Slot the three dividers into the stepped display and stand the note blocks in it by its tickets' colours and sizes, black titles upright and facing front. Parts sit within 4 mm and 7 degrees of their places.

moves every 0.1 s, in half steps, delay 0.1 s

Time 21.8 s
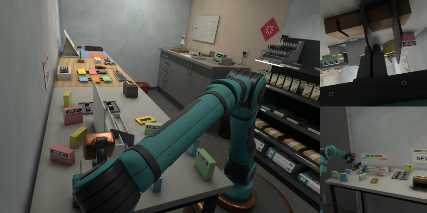C523 R468601355471559576407500465002

hold
R501478503
R503456503500498500500
R504438506500486500500
R506434511500474500500
R513436522500464500500
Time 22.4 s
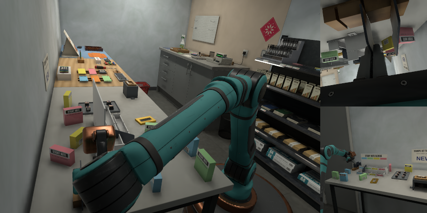C523 R468595355469559575407500462002

R523442535500458500500
R535448550500456500500
R543454564497454501500
R547460576497456500500
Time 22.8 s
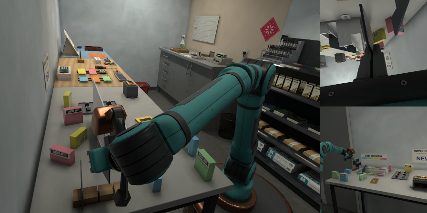C523 R471585361453558566419500441002

R546466585497456500500
R543470591500456500500
R537474597500456500500
R527476599500456500500
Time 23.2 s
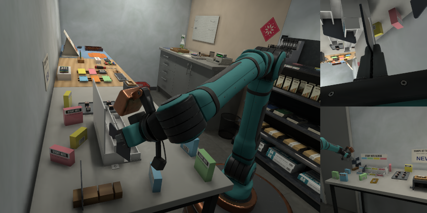C523 R479579375436559550438500422002

R516480601499456498500
R505482599500454500500
R496484600500454500500
R488488600498456501500
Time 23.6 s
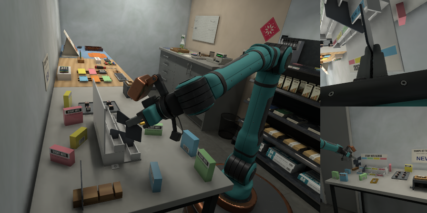C523 R482575392425559531462500408002

R480494599498456501500
R473502596500456500500
R470512593500456500500
R469522586500458500500
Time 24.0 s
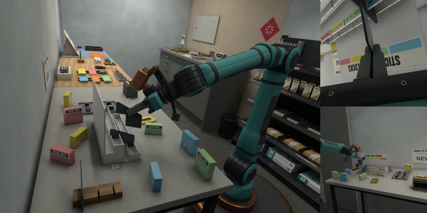C523 R479575409420559509489500401002

R473528577500462502500
R477534564500466502500
R480538551500470502500
R481538538500474500500
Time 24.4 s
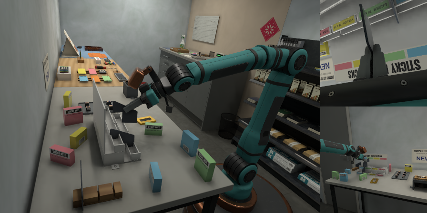C523 R473580423420559489513500401002

R483540529500476500500
R484538519500478500500
R484538512500478500500
R484534504500480500500
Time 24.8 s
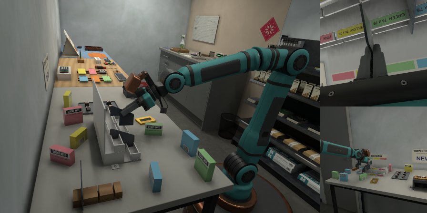C523 R470587429423559477528499404002

R485528499500484500500
R491514497499490502500
hold
hold
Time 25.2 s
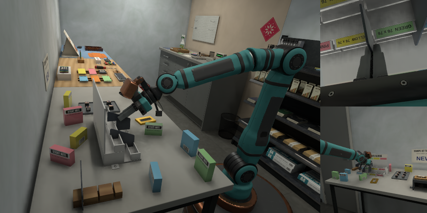C523 R467593430425559469538499407002

hold
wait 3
R503498497
hold
hold
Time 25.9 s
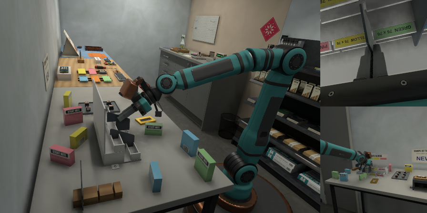C523 R467593429425559469538499408002

hold
R502498501
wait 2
R502502501
R501506503
R501510503
R502512501
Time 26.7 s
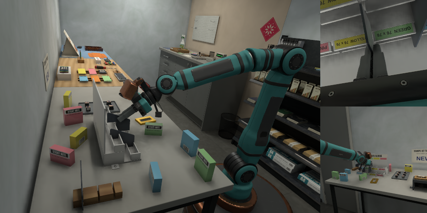C523 R467594429425559469538499408002

R503512499
R501512498
R500512500
R500512500
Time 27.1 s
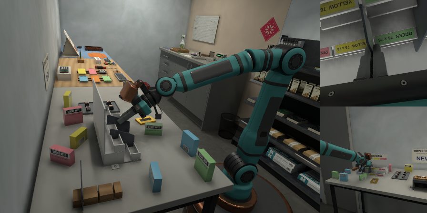C523 R467596429425559469538499408002

R500510500
R500510500
R500510500
R502508501
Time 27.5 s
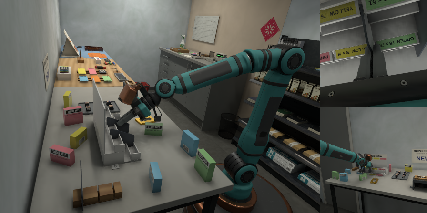C523 R466599429425559469538499408002

R502504501
hold
hold
R502498501502498501514
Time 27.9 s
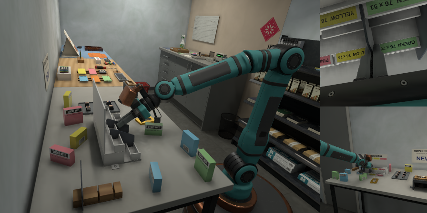C523 R466600429425559469538499408002

hold
hold
hold
hold
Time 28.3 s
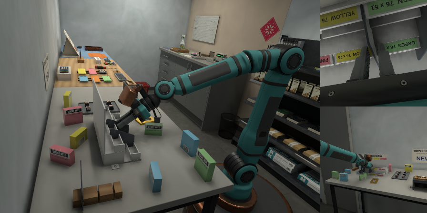C523 R466600429425559468539500408016

hold
hold
hold
R503494499
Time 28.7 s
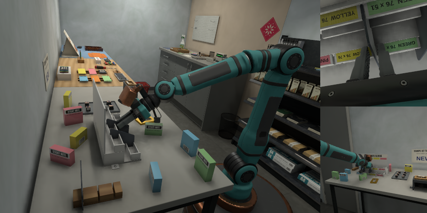C523 R466600429425559468539500408016

R510482502
R516468504500502500500
R516464504500508500500
R512470498500516500500
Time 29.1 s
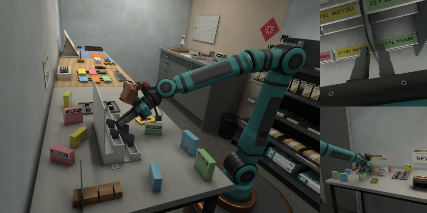C523 R468597429425559469539500408016

R506480490500520500500
R504480484499520502500
R505478480499520502500
R505478476499520502500
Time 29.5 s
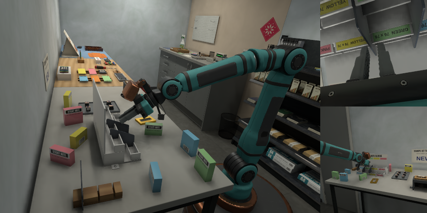C523 R469593428422559477528500404016

R506476471500520500500
R507476463500522500506
R508474451500528502500
R511474439500534502500
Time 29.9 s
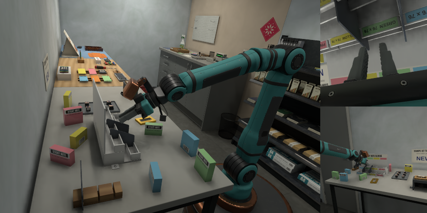C523 R470589422420559488515500401022

R514474423499538504500
R517478411500542504500
R518486402500544504500
R517494397498546502500
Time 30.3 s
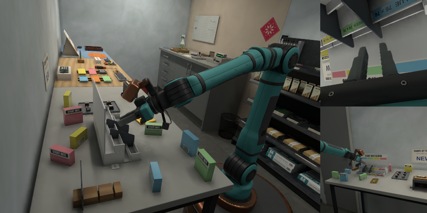C523 R472586408418557507492500400022

R513502394498546502500
R508508393500546502500
R500512392501546502500
R491514393501544502500
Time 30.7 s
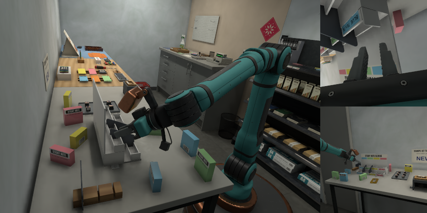C523 R474586389423556530464500407022

R483516394501544502500
R477516397501544502500
R472516398501546502500
R468516402501546502500
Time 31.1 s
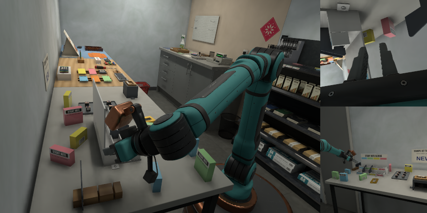C523 R471590369433555550440499420022

R467516408503546500500
R467516415503544500500
R469514425501544501500
R473512437502544501500
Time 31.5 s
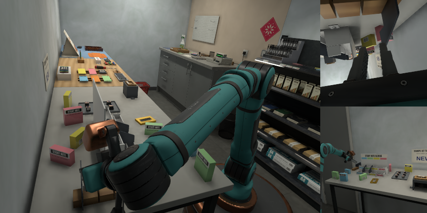C523 R465593352450554567420500440022

R479508456502542501500
R488504474502536501500
R496500491502522501500
hold
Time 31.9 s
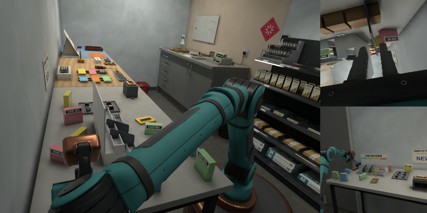C523 R461595344467553578408500461022

hold
hold
hold
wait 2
R500496504
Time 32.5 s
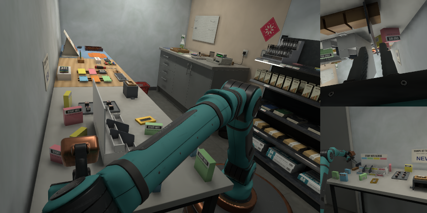C523 R462595344469553579407500463022

hold
R500496504
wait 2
R494514519
R489530534499502502500
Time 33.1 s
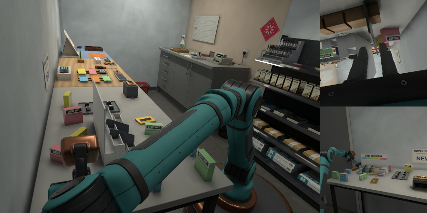C523 R461595344469553579407500463022

R486540542
R488534536
R493522523
R497510514
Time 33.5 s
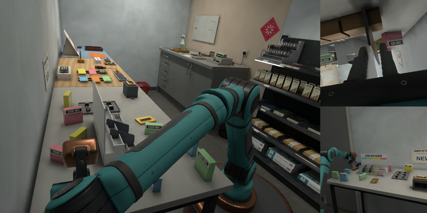C523 R459601350469553579407499464022

R500502506
hold
R501498503500500500478
hold
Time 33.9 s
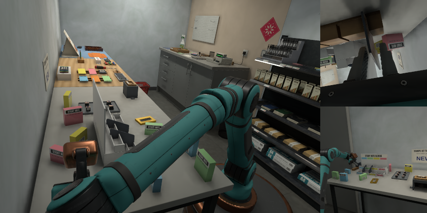C523 R459603352469553579407499464022

hold
hold
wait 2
R501476503
R501452503500498500500
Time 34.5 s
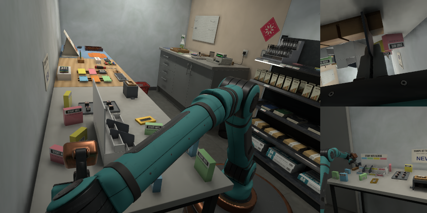C523 R459603352469553579407499464002

R502420505500486500500
R503400508500472500500
R510386517500462500500
R518384528500456500500
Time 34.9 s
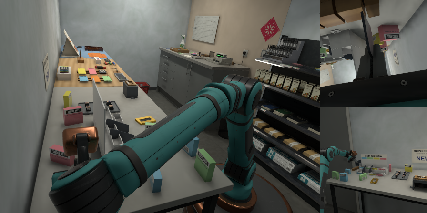C523 R459592352464553577410500457002

R526388544499454502500
R535394556499452502500
R543402570499452502500
R547414580498452499500
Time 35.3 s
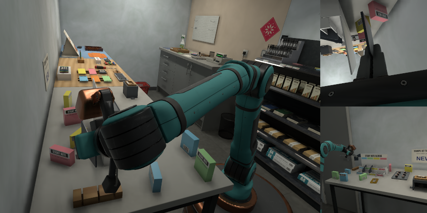C523 R462572358444553564425500434002

R545428591499452499500
R542440598500452500500
R537452602500454500500
R532462605500454500500
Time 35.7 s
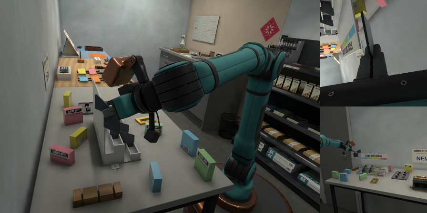C523 R470559373428553545447500415002

R525476607500454500500
R519486612498452501500
R513498614498452501500
R507506618498454501500
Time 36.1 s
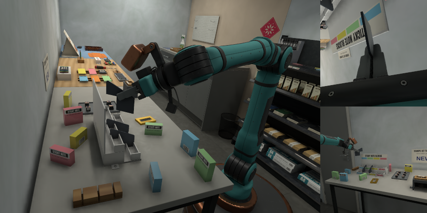C523 R474554392418553523474500404002

R503520620500456500500
R496532619500458500500
R490544617500464500500
R486552612500470500500
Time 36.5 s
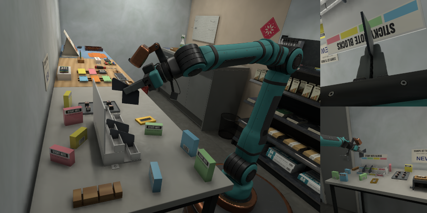C523 R475557413415553499502500400002

R482558603500476500500
R479562592500480500500
R477566581502484500500
R474568572502486500500
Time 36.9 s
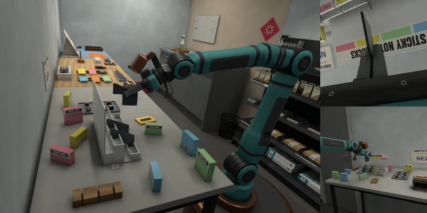C523 R472568432417553484518499402002

R472570564502486500500
R470570557500486500500
R467574547500486500500
R465572536500486500500
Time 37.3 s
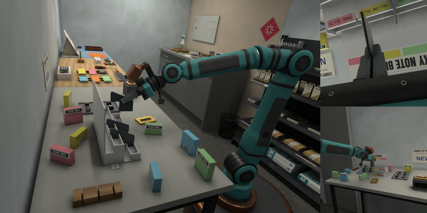C523 R466581444419553477527500404002

R467568519500484500500
R470554507499482502500
R480532502
hold
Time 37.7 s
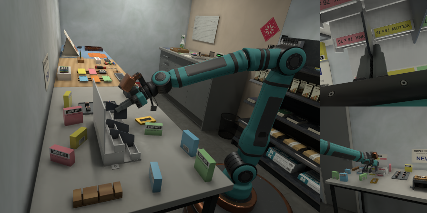C523 R460593448421553469536500407002

hold
hold
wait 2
R503498497
R504500495
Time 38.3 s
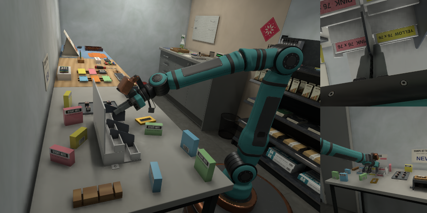C523 R459595448422553467539500408002

hold
hold
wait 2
R502502501
R502506501
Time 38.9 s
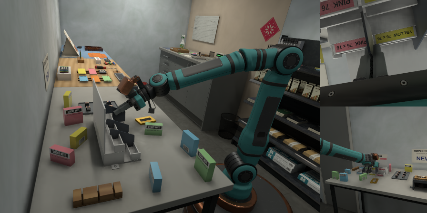C523 R459595448422553467539500408002

R500510500
R500510500
R501510498
R503510499
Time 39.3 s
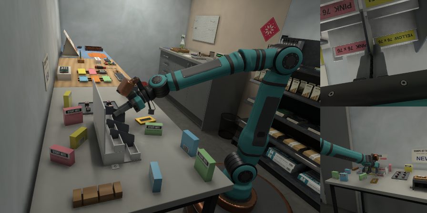C523 R459597448422553467538500408002

R503512499
R500512500
R500512500
R500510500
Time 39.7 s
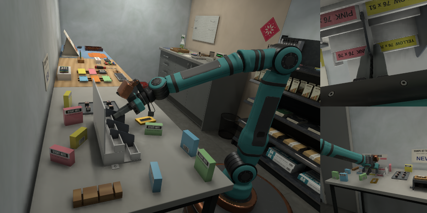C523 R459600448422553467539500408002

R501510498
R501508498
hold
hold
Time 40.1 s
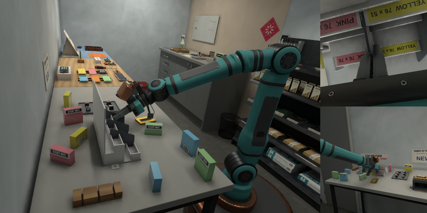C523 R458602448422553467538500408002

hold
R502500501500500500514
hold
hold
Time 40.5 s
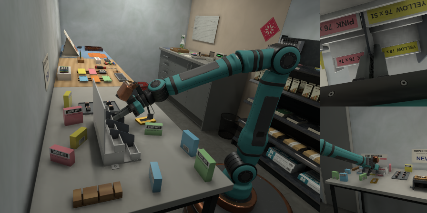C523 R458602448422553467539500408014

hold
R503496499
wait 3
R509482504
R518466508
R531454509501502498500
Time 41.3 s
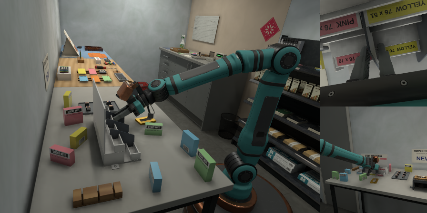C523 R459601448422553467539500408016

R543458507502508494500
R560468501503512493500
R582476494503516493500
R600488488503516493500
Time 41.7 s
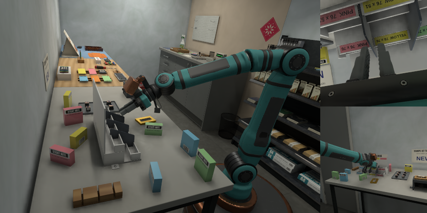C523 R467595449422556472534500406016

R613496486503516491500
R618504485503516490500
R619508485503516490530
R611514486503518488500
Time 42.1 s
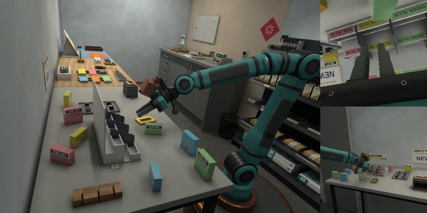C523 R487594446423560480525500403016

R599516489503520488500
R573512495503522486500
R549508499501522486500
R524504501499516490500
